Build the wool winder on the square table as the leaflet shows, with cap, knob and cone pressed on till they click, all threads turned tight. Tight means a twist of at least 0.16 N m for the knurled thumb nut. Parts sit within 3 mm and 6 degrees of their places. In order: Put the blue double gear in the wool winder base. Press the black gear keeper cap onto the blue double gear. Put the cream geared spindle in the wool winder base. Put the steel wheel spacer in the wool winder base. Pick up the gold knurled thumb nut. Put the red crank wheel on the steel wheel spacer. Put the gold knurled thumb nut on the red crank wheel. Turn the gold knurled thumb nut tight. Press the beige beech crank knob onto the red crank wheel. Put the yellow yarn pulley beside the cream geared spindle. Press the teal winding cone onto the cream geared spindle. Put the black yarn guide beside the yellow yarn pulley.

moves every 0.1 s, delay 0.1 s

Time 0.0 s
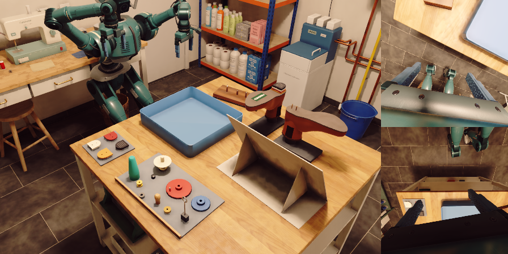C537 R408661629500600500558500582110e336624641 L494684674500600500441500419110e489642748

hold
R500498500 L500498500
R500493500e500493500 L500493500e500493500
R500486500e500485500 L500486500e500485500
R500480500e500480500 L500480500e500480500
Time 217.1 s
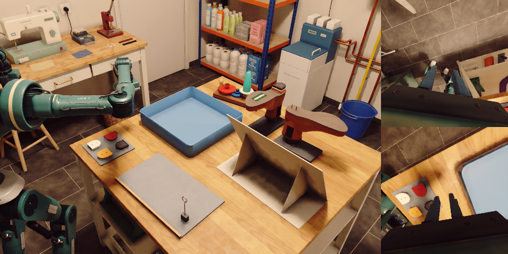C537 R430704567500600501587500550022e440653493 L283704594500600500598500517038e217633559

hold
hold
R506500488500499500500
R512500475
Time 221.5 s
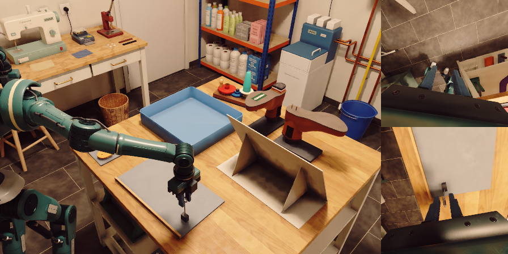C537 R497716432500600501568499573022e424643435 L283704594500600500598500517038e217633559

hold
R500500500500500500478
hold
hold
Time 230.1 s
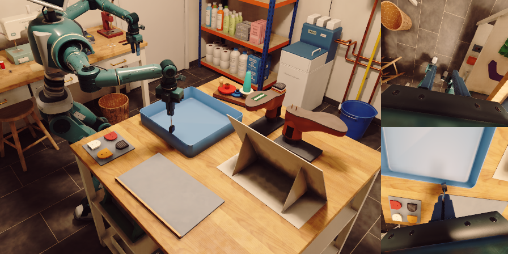C537 R483694539501600500591499458003e410641521 L421703718500600500569500428038e357633753

B572514494
B571514494
B571513493
B570513493
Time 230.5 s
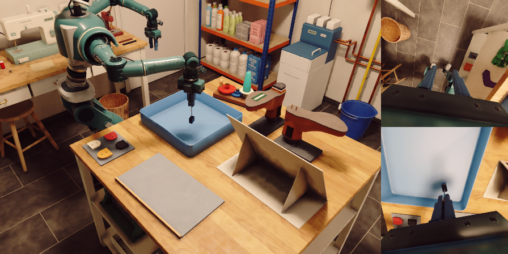C537 R506694558501600500590499456003e433641541 L448704737500600500568500426038e383633774

B568513494
B565513494
B563512494
B560511494
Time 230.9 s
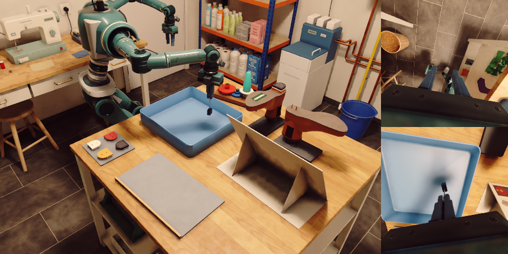C537 R528694574501600500589499454003e454641559 L473704755500600500566500425038e409633793

B557511495
B553510495
B549509496
B544509496
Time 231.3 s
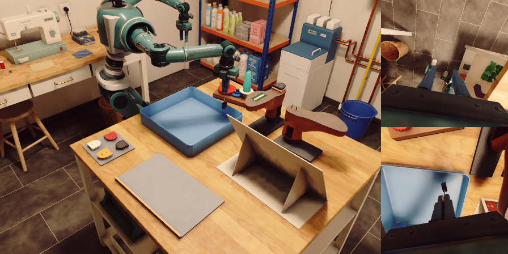C537 R546694588501600500588499453003e472641574 L494704770500600500565500424038e431633809

B540508496
B535507496
B530506497
B525505498
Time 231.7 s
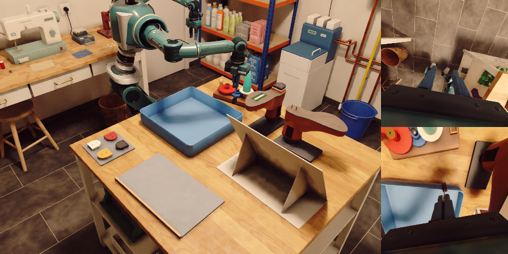C537 R559694597501600500587499452003e485641584 L510704780500600500564500423038e447633819

B519503499
B513502499
B508502499
hold
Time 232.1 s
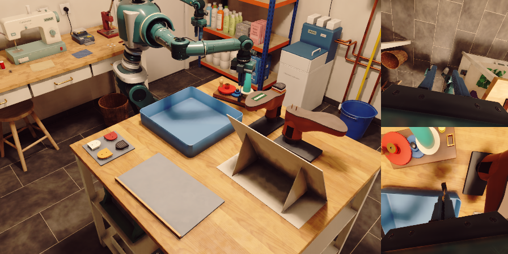C537 R566694602501600500587499451003e492641589 L517704785500600500564500423038e455633825

hold
hold
hold
hold
